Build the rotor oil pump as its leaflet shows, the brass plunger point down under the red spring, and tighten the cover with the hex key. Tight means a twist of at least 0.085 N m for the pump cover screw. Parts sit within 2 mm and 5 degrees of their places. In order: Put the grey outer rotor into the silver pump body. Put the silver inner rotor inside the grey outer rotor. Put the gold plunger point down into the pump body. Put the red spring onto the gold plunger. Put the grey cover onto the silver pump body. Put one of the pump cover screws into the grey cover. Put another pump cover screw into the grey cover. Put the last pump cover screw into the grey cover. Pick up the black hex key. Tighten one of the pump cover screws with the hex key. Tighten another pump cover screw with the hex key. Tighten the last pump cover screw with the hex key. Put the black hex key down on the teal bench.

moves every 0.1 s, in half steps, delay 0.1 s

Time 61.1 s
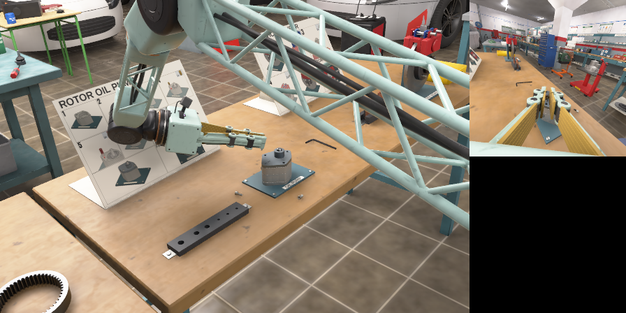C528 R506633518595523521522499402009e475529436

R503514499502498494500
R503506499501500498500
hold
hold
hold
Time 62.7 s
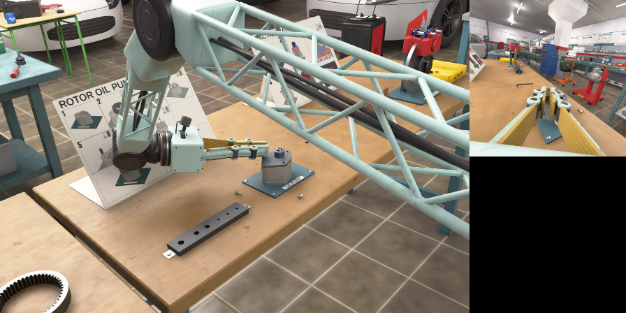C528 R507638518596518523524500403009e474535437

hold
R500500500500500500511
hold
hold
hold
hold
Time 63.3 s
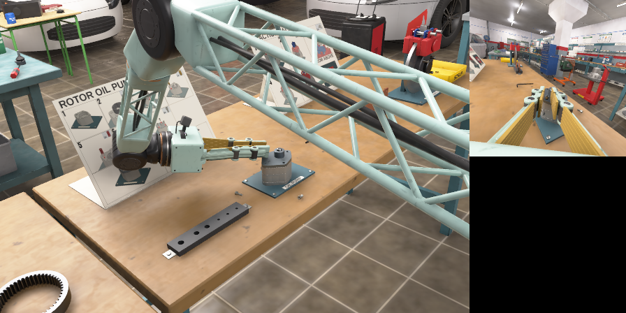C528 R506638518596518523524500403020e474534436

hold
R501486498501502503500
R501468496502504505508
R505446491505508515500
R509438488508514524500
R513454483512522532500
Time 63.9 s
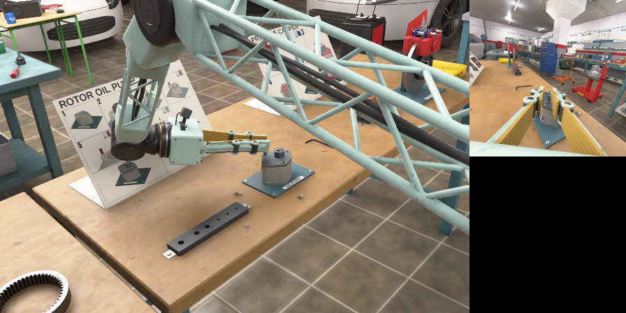C528 R508628516594526520518507402028e477520435

R514482480515530540500
R516500478519534541500
R517502476521538542500
R517508476521542542500
R520508475523546541500
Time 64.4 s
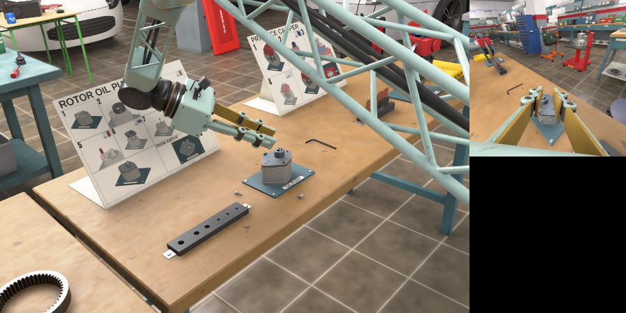C528 R512627510583556501483526405028e490500436

R520510475523548541500
R519510477524550539500
R520510475525552537500
R520510475523554536500
R520510473524558534500
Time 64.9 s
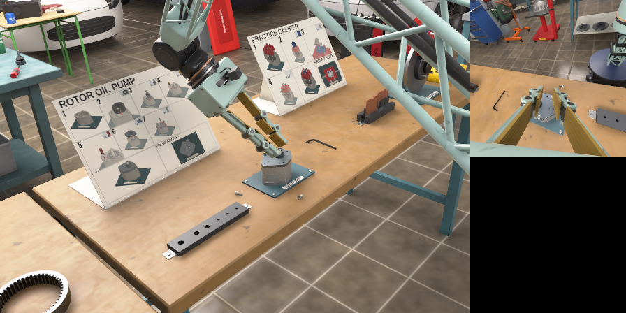C528 R517629504560579487440535428028e509483437

R522510474524560532500
R520510473525560531500
R520510473526562529500
R521514472524564528500
R522518470524566528500
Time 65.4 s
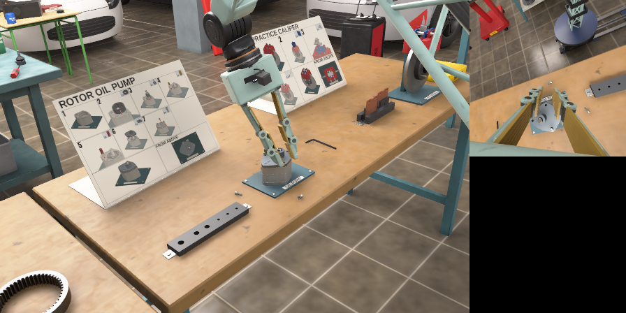C528 R523632497530594485406527481028e528466433

R520530469523568525500
R519544471521566523500
R518558475520560520500
R515562476517550517500
R509548482511536510500
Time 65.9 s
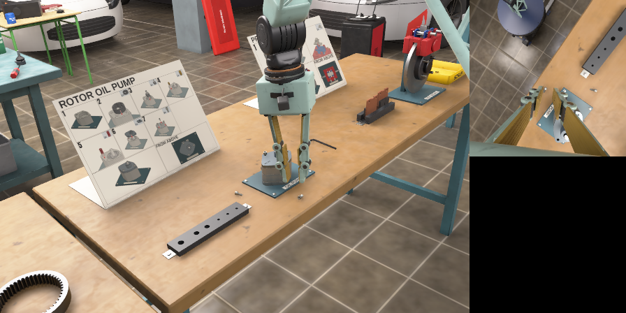C528 R528646488503600497411504546028e541460432

R505528491506522507500
R502510494503510503500
hold
hold
hold
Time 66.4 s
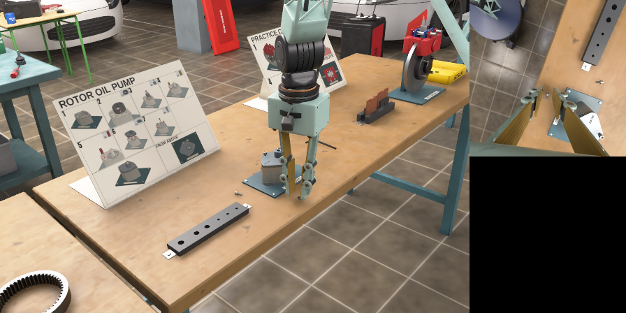C528 R529649487500600500416500555028e542461433

hold
hold
hold
R500510500500504500500
R500520500500508500500
R500526500
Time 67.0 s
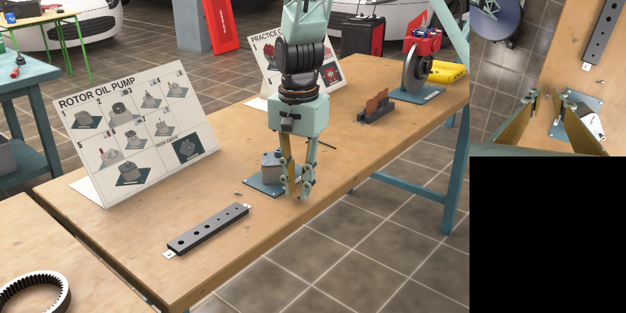C528 R529652487500600500418500557028e542462434

R500522500
hold
R500502500
R500500500500500500472
hold
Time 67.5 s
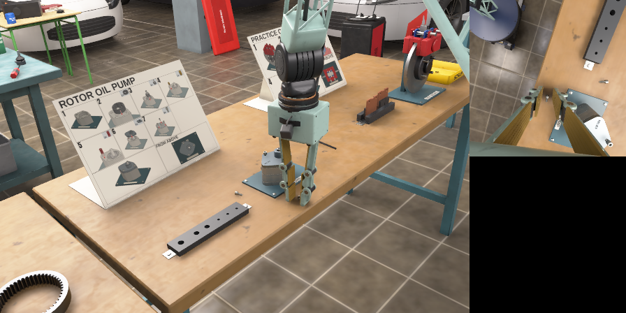C528 R529655487500600500418500557023e541464436

hold
hold
hold
hold
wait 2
R499480504497504501500
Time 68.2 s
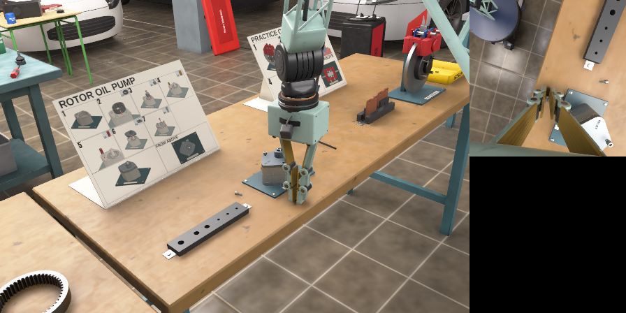C528 R529655487500600500418500557009e541464436

R496456511492510504500
R495424524483518506500
R494408534473526509500
R493418542465530515500
R493442548463534520500
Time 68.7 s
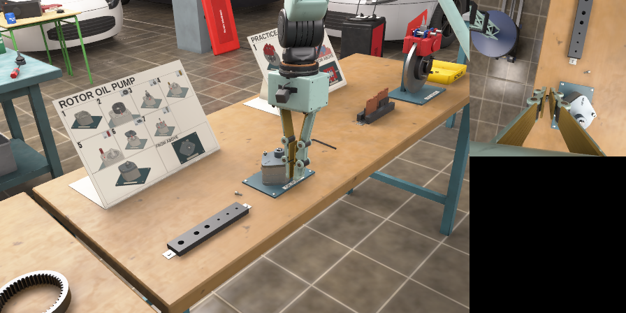C528 R527635494493598484430507572009e548461435

R497466550464534527500
R497476548466534534500
R500482547470534540500
R504486546471534543500
R507484545476532547500
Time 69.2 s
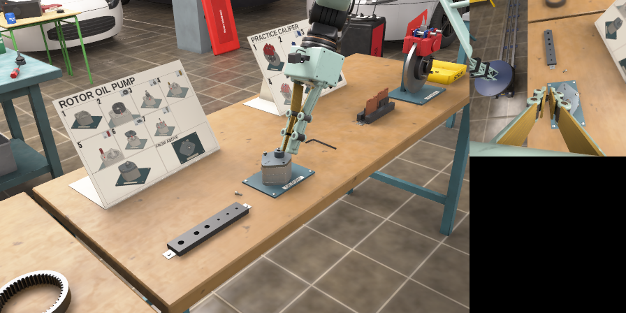C528 R527627508456581462454516587009e565479450

R507486545479532550500
R508486541483532553500
R509490540487532557500
R510504536493532559500
R513520535498532559500
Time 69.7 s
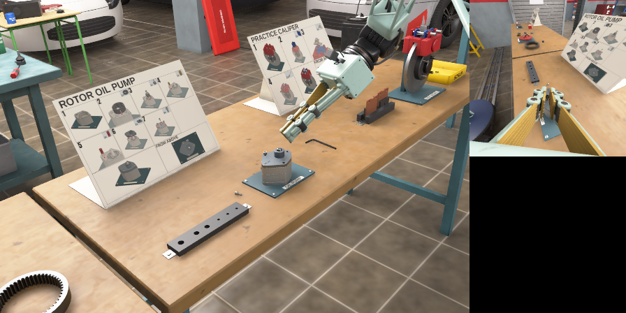C528 R528625517420551469469510595009e587499459

R512540532499530555500
R512552526502526548500
R506544517505520534500
R505526508505514521500
R501512503
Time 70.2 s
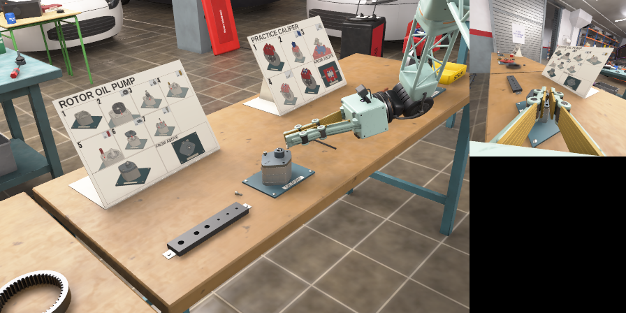C528 R530635523403518487487500599009e600524466

R501504503499502502500
hold
hold
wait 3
R500504500
R498506499
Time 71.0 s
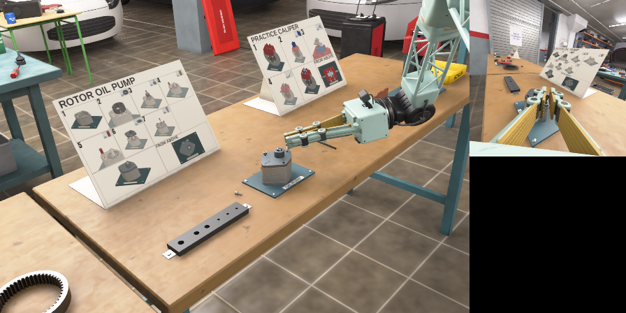C528 R530635523403518487487500599009e600525466

R498510499
R501512498
R500512500
R500510500
R500506500
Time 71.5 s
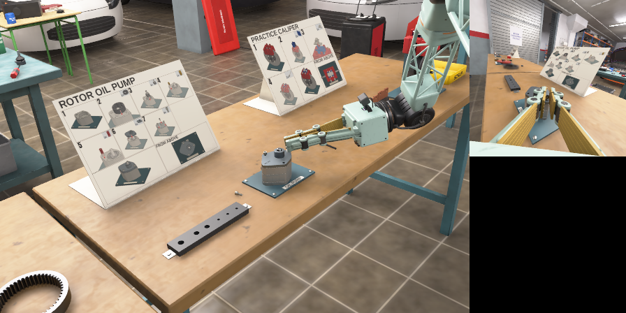C528 R530638523402518487487500599009e600527466

hold
hold
hold
hold
R500498500500500500511
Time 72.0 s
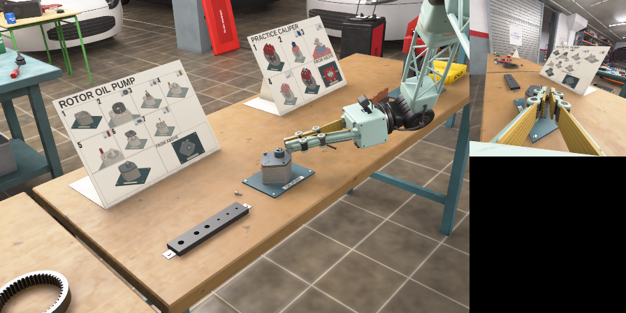C528 R530638523403518487487500599009e600527466

R500500500
hold
hold
hold
hold
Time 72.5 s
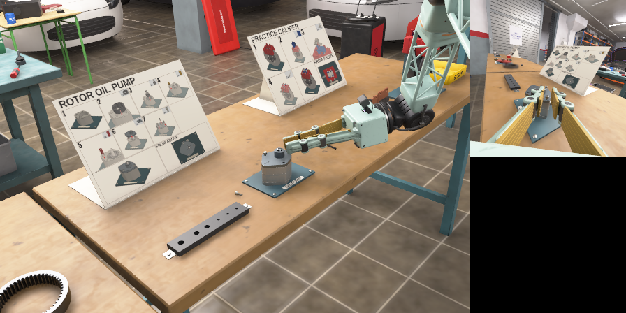C528 R530638523403518487487500599020e600527466

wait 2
R498484499498498499500
R496464499495498496508
R489438494488494485500
R482424491481490476500
R472436490473486464500
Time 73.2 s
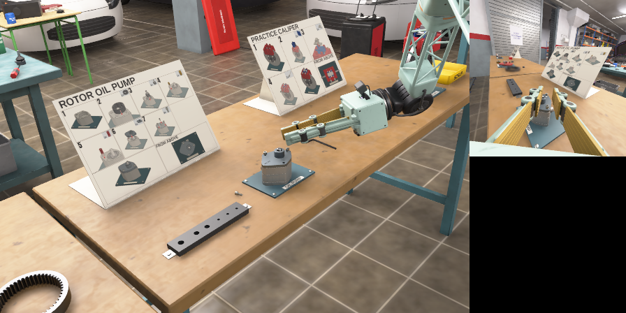C528 R527625522406528480483514598028e597514463

R465466485468484454500
R459492483470486448500
R458508482473488447500
R458514482478492445500
R456516480482494444500
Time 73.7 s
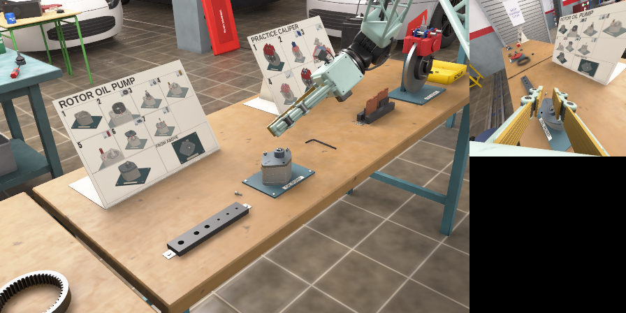C528 R517624517430560460489546588028e577499460

R456514480490498445500
R456518480497500445500
R457516478501500445500
R455516477507502447500
R456516475512504451500
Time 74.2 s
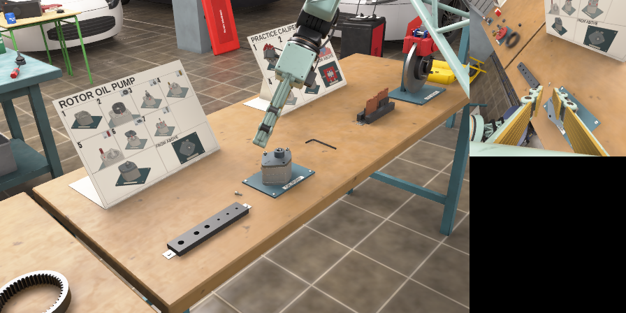C528 R505628511464584460514547587028e553487453

R458514474517506455500
R458516476522506459500
R457518473526506463500
R459518472529508468500
R462520471531508473500
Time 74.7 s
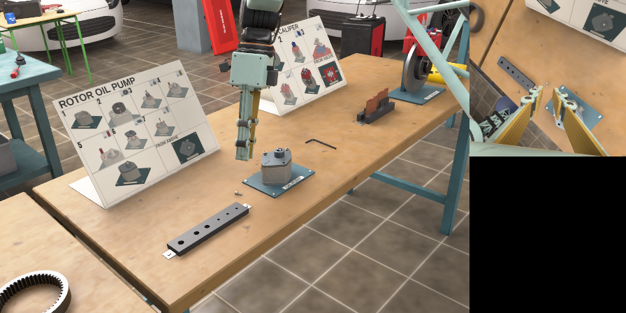C528 R495633504489597478532524592028e531473439

R465530474530506481500
R468540476526504486500
R477554481521504491500
R485562488515502495500
R493550495
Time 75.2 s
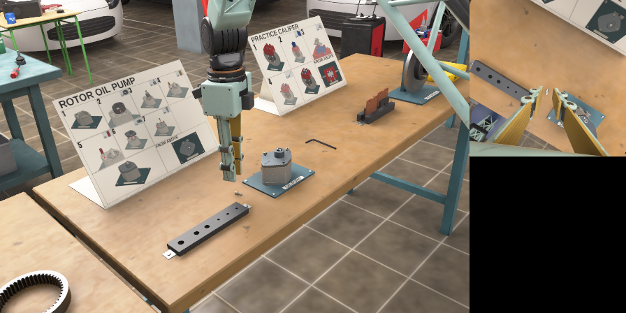C528 R488647499500600499537501593028e518469432

R498532499
R501514498
hold
hold
hold
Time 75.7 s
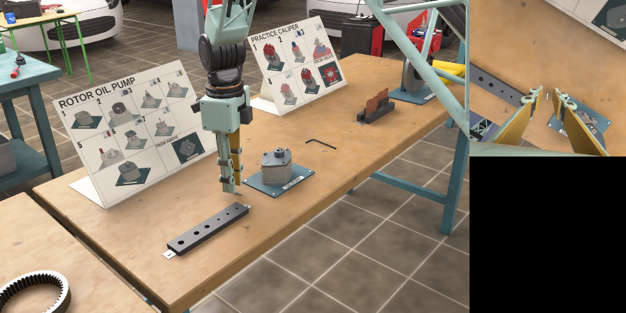C528 R488650499500600500537500593028e517472433

hold
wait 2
R500510500502502501500
R499520502502504501500
R499524502500504500500
R499520502
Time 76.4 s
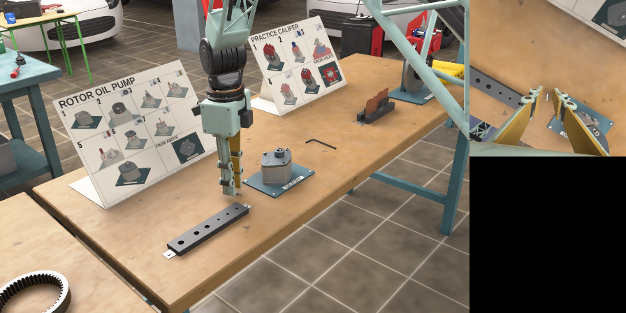C528 R488654499500600500540500592028e517474434

R502512501
hold
hold
R500500500500500500472
hold
